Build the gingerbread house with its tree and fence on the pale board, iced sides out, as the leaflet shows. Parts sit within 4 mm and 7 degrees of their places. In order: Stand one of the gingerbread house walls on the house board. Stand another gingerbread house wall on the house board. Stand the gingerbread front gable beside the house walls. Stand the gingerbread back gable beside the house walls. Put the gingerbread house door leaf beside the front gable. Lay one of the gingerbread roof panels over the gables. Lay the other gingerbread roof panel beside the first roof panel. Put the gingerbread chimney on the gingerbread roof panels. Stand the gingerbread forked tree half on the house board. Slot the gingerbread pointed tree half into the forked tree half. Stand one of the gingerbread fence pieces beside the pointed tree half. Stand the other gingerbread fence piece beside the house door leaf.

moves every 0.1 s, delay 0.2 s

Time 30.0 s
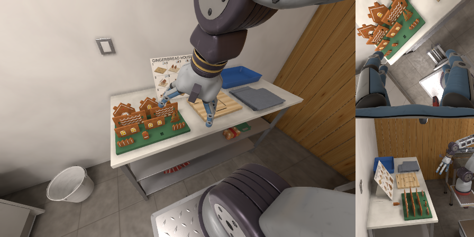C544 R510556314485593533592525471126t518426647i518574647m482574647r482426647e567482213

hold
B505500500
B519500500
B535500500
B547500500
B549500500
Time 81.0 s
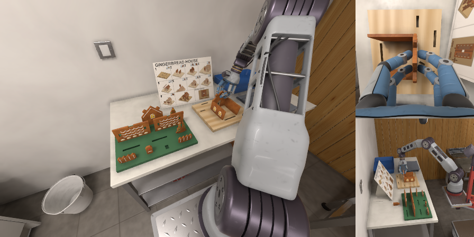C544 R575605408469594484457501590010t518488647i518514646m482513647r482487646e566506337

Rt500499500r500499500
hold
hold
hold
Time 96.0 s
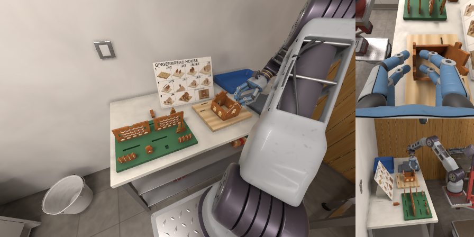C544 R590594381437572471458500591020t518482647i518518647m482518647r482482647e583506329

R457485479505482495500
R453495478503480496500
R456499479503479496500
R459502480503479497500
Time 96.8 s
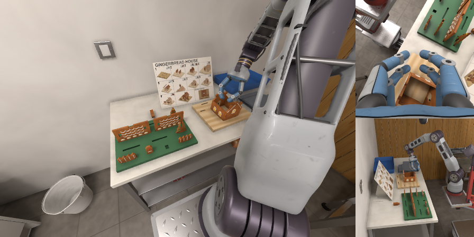C544 R561583367463583458420496560020t518482647i518518647m482518647r482482647e558485315

R469505485502480498500
R469505485503480498500
R470505485503480499500
R471505486503479499500
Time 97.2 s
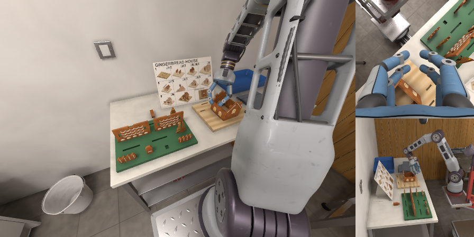C544 R548585361479586452406497535020t518482647i518518647m482518647r482482647e548481311

R472505486503479499500
R473505486503479499500
R473505487502480500500
R473505487502480500500
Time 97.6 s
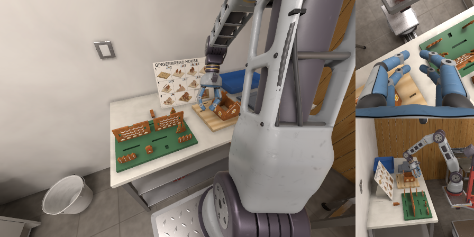C544 R537587355495588452400498507020t518482647i518518647m482518647r482482647e539478306

R474505487502480500500
R475505487502480500500
R475506488502479500500
R475505487502479500500
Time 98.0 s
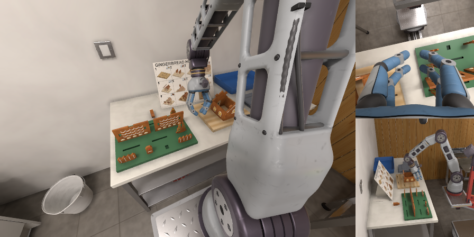C544 R526589350509589456402499478020t518482647i518518647m482518647r482482647e533476302

R475506487502479500500
R476506487501480500500
R475506487501480500500
R476506488501480500500
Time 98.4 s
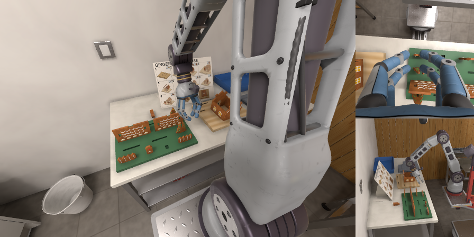C544 R517591345521590463413500450020t518482647i518518647m482518647r482482647e527475298

R476506487502479501500
R476507487501479501500
R475506487501479500500
R475507487500480500500
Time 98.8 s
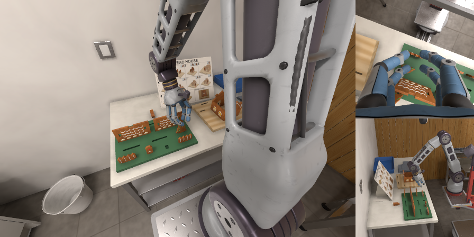C544 R507594340531591472431501428020t518482647i518518647m482518647r482482647e521475294

R476506486501480501500
R476507487500480501500
R475507487500479500500
R474509486500479500500
